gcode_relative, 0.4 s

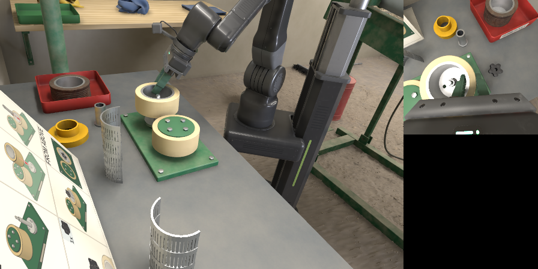R 394 287 111, 48 13 -87, 26 -96 0, 23. Camera 205 1061 494, 4 -83 -56, -99 -13 11

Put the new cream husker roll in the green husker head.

G91 G1 X-0.4 Y0.3 Z-23.2 A0.0 B0.0 C0.0 S0.3
